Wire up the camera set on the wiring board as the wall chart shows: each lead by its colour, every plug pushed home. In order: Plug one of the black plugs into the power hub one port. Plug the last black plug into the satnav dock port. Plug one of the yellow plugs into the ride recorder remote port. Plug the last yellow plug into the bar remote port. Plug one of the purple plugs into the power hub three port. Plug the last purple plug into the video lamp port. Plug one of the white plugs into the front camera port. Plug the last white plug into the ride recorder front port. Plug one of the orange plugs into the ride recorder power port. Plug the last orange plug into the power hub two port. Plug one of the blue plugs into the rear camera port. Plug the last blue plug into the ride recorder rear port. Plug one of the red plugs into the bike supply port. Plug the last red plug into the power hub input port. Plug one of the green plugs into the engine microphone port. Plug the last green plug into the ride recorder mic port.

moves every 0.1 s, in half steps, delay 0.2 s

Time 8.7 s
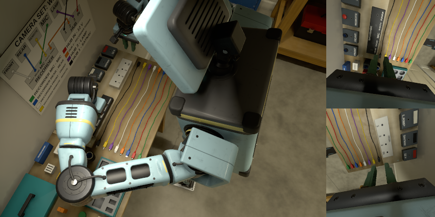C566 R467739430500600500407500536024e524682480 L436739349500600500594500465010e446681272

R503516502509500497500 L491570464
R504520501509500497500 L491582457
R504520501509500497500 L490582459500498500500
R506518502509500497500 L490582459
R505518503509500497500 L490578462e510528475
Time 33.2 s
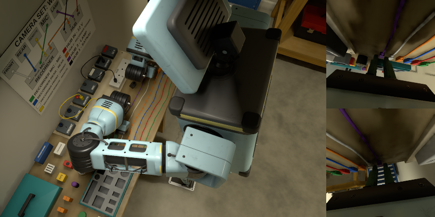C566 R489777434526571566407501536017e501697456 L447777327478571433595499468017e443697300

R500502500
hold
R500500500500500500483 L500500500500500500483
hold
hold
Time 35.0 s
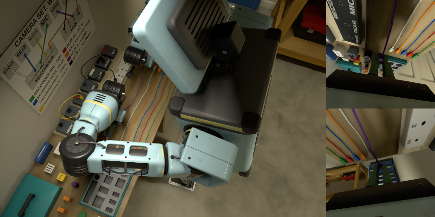C566 R485759431519586548407500536012e508684467 L446760336483586451596502471012e443682293

R472420491465500512500 L481420572537494492500
R471424492466500513500 L480422574537496492500
R470434494464500514500 L478434577537496492500
R469446493464500514500 L476446583537496492500
R466462493465500512500 L473462591537496492500
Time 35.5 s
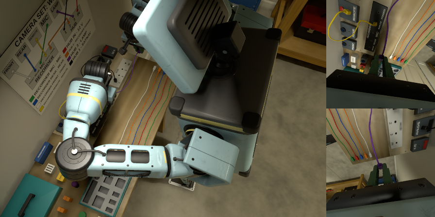C566 R477736428506599513406501535012e524675479 L441736358493599487597504477012e444673289

R463474497465500512500 L469474598537496492500
R461482497464500514500 L466482601539494493500
R461486497464500514500 L466484605539494493500
R462492495464500514500e521522515 L467492604538496495500
R463498497464502514500 L468500599538496495500
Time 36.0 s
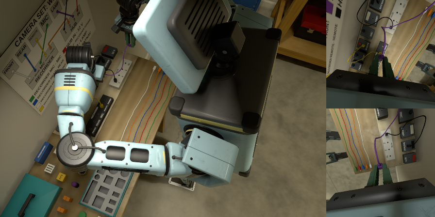C566 R467727426494598479406501535012e531679484 L433727384500598522599503483012e443678297

R466516496465500512500 L471518594539496493500
R467534494465500512500 L475536585537496492500
R475560495466500513500 L479562568536494493500
R482576495468500514500 L485580550536494493500
R489590495473500511500 L491596530529496493500
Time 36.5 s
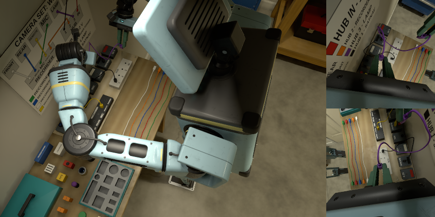C566 R457731425483584448406502535012e536691487 L425731409505584554599501488012e444692306

R494594498480500508500 L493600517522498496500
R497592501488500504500 L497596508513498499500
R500582500493500503500e503534492 L501586503506498499500
R501562498 L503564499503500499500
R502544501 L501548498
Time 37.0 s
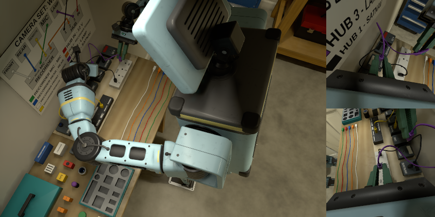C566 R455755424477571433406502534012e539706487 L423756416507571570600500491012e447711305

R502526501 L501528498
R500512500 L500512500
hold
L502502501
hold
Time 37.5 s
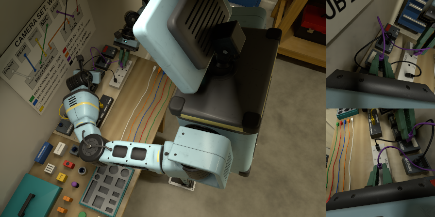C566 R455764424476570433406501535012e539709486 L423765415507571570600500491012e448715306

hold
R500504500 L500504500
R500510500 L500510500
R500512500 L500514500
R500512500 L500514500
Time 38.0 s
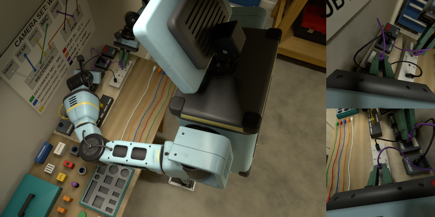C566 R455765424476570433406501535012e539709485 L423766416507571570600500491012e448715306

R500516500 L500516500
R500520500 L500520500
R500522500 L500522500
R500526500 L500524500
L500524500
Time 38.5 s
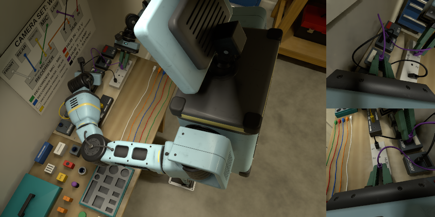C566 R455767424476569432406501535012e539711485 L423768415506570571600500491012e449717307

hold
R500518500504500498500
hold
hold
R500510500 L500510500
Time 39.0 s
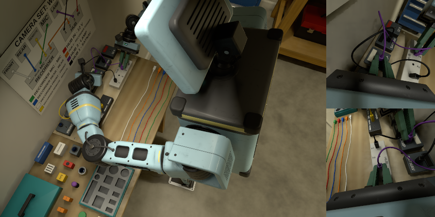C566 R455768424475569432406501535012e538711485 L423769415506570572600500491012e450718307

R500504500502500497514 L500504500496500499515
R500502500502500497509 L500502500496500499509
hold
hold
hold
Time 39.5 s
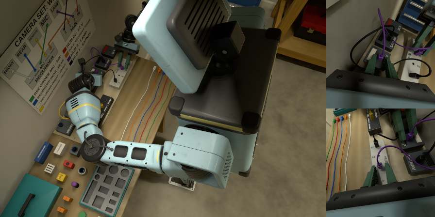C566 R455768424476570433406502535021e538711485 L424770415507571570600499491026e449718306

hold
L496498502502500501500
hold
R502502501 L501500498
R503496507 L500494493
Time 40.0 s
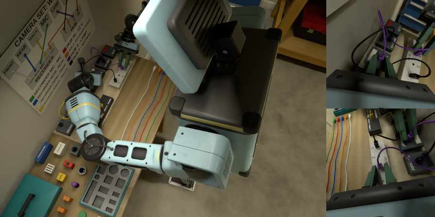C566 R455768424476571433406502535021e538711485 L423770416507571570600500491021e449717307

R506488512 L499484484
R509474518506500499500 L498468474494500501500
R511462522511500498496 L501452467486502503496
R515446520516500494500 L504434466479504505500
R519438515523500492500 L510424465474506506500
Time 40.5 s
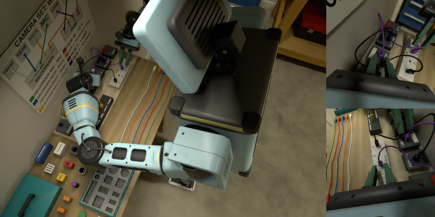C566 R457763428477573436406501535019e540707487 L423762410506574567600501490017e447712302

R520430509528500491500 L513424460469506506500
R522432503530500489500 L519434455468506504500
R524446497531498487500 L524454441469506506500
R525464495531498487500e477454494 L529476427468506507500
R527482497530500489500e479460492 L533494418468506507500e497458466
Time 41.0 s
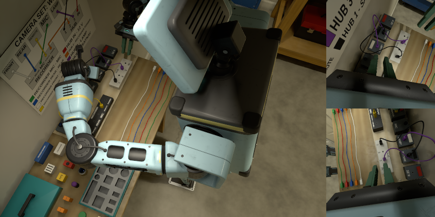C566 R462747430483587454406501535017e540695489 L426745401505588547599503485017e444697300

R527496499530500489500 L537502411468504504500
R527504499530500489500 L538506407468504504500
R527506497530498489500 L538508407467506506500
R527506497530498489500 L538508407468506507500
R528508498530500489500 L538506407469506506500
